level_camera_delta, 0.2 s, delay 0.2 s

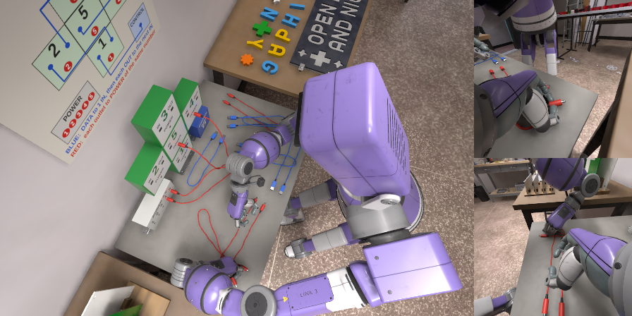R 44 1011 159, 50 82 -26, -63 15 -76, 12, tips 17 28 106, 17 66 108, 7 44 74, -10 40 66. L -18 1095 -42, 30 88 -37, -83 5 -55, 1, tips 19 -34 106, 19 -56 108, 6 -44 68, -10 -40 61. Base. Camera 1094, -1 93 36, 100 1 0

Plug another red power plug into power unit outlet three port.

R492507476500496503501t500499500i500500500m500500499r500500500 L473455512506498514499t500494497i501505497m500500495r500499496 B500500500
